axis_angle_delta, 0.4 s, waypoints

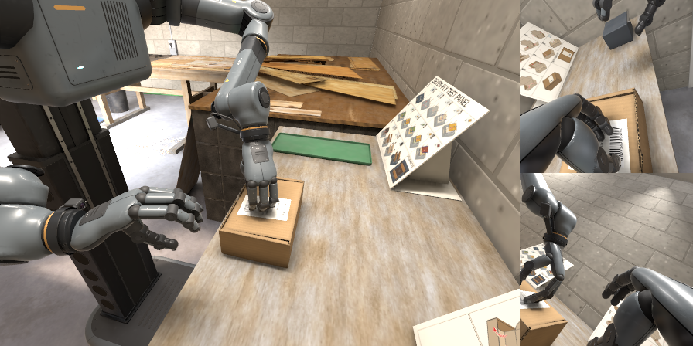R 374 -212 164, 72 33 -61, 56 25 79, 62, tips 17 7 124, 27 86 125, 6 86 125, -16 86 121. L 435 -17 90, -9 13 -99, -52 84 16, 28, tips 17 -23 124, 25 -67 124, 6 -68 124, -15 -70 121. Base. Camera 573 -459 454, -22 81 -53, 96 26 0

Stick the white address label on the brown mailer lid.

right position: 0.2 0.0 -0.1; rotation: -0.03 0.99 0.12 0.1; gripper: 6.2; thumb: 0.0 0.0 0.0; index: 0.0 0.0 0.0; middle: 0.0 0.0 0.0; ring: 0.0 0.0 0.0
left position: 4.9 0.6 -0.5; rotation: 0.06 0.03 -1.00 11.1; gripper: 3.5; thumb: 0.0 0.0 0.0; index: 0.1 -0.9 0.1; middle: 0.0 -0.6 0.2; ring: 0.0 -0.1 0.0
base: 0.0 0.0 0.0
